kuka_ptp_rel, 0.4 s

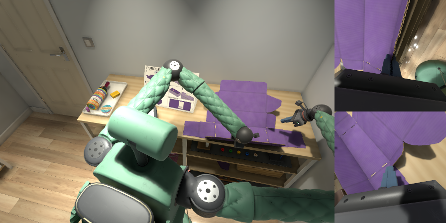R joints 95 76 -101 89 -52 67 -71, 776 -558 942, 16 61 -78, 96 -27 0, 0. L joints 109 -12 -111 104 -101 78 41, 567 -318 891, 45 10 -89, -86 -21 -46, 3. Torso joints 606. Base. Camera -184 -260 1902, 60 32 -74, 41 -91 -7

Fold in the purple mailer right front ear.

R: PTP_REL {A1 -0.50, A2 10.67, A3 1.17, A4 10.48, A5 -7.16, A6 -3.20, A7 10.17}
R: GRIP(0.1)
L: PTP_REL {A1 0.05, A2 0.01, A3 -0.14, A4 0.05, A5 -0.22, A6 0.00, A7 -0.01}
L: GRIP(0.0)
SET_base({forward 0.2, left 0.0, turn_left 0.05})
